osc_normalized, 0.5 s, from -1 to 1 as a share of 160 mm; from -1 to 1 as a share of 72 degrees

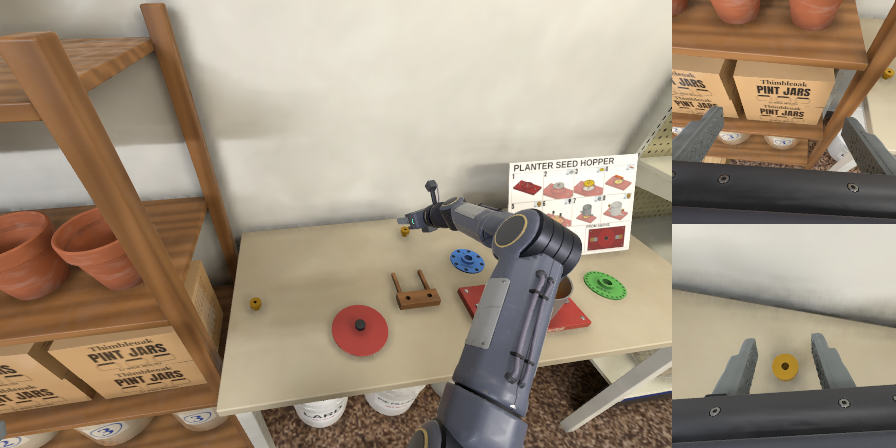R 655 -563 933, 78 2 -63, 3 -100 0, 50. L 330 341 1137, 80 -17 -57, -23 -97 -4, 110. Base. Camera 50 -36 1548, 70 -31 -64, -41 -91 0

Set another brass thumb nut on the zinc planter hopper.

[-0.001, -0.003, -0.020, 0.000, 0.000, 0.000, 0.10, 0.000, 0.000, 0.000, 0.000, 0.000, 0.000, -1.00, 0.000, 0.000, 0.000]
